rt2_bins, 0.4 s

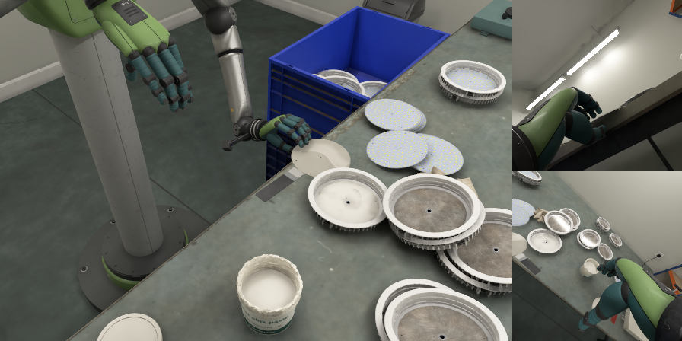R 477 -201 356, 0 0 -100, 100 0 0, 96, tips 15 -12 123, 21 106 124, 4 106 125, -13 107 122, -28 104 102. L 545 173 1, 97 -14 -21, -21 3 -98, 23, tips 15 -28 124, 21 -67 126, 4 -65 126, -12 -66 122, -28 -69 109. Camera 930 -591 718, -41 60 -69, 83 57 0

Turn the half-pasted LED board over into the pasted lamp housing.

0 128 128 128 128 128 128 0 128 128 128 128 128 128 128 128 128 128 128 128 128 128 128 129 127 128 128 128 128 234 128 125 128 128 135 128 128 134 128 128 133 128 128 133 128
